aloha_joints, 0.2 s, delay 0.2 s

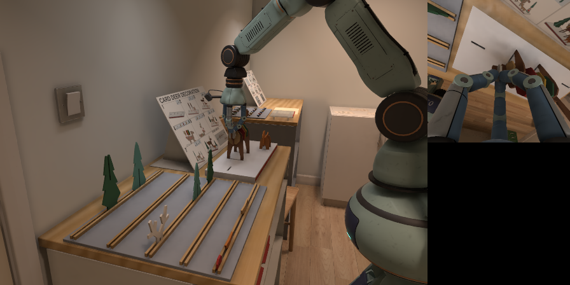R joints 25 24 96 4 52 66, 462 -213 155, 2 0 -100, -6 -100 0, 0, tips 0 -8 146, 6 5 145, -4 5 145. Torso joints 285. Base. Camera 205 824 422, 29 -91 -29, -95 -30 0
[0.434, 0.424, 1.675, 0.076, 0.909, 1.157, 0.00, 0.000, -0.008, 0.146, 0.006, 0.005, 0.145, -0.004, 0.005, 0.145, 0.285, 0.000, 0.000, 0.000]

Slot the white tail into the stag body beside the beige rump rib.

[0.434, 0.424, 1.675, 0.076, 0.910, 1.157, 0.00, 0.000, -0.010, 0.146, 0.006, 0.006, 0.145, -0.005, 0.006, 0.145, 0.285, 0.000, 0.000, 0.000]
